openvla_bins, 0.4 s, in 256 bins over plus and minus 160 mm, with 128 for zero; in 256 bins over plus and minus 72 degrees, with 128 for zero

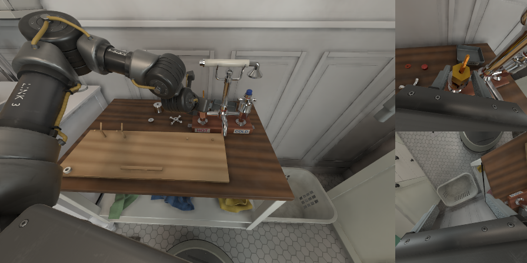R 462 -24 291, 0 71 70, -96 -19 19, 110. L 24 -119 588, 39 -14 91, 89 32 -33, 51. Base. Head 16 44. Camera 457, 0 -72 -70

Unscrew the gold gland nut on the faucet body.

128 128 128 128 128 128 255 127 127 129 127 169 167 117 128 128 128 128 128
